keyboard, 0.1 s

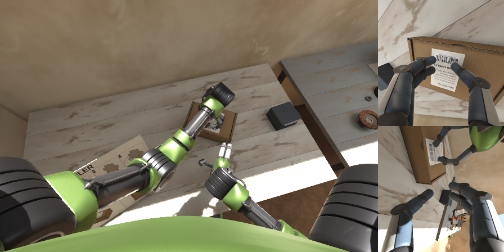R 148 740 256, 28 43 86, 13 -90 41, 30, tips 0 -24 145, 12 23 146, -12 23 147. L 117 789 398, 29 95 -8, -90 30 30, 29, tips 0 29 148, 12 -18 146, -12 -18 147. Base. Camera 901, 0 90 44, 100 0 0

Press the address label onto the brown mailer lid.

L> a23 r16 w4 i3 z16 thumb 0 -6 -1
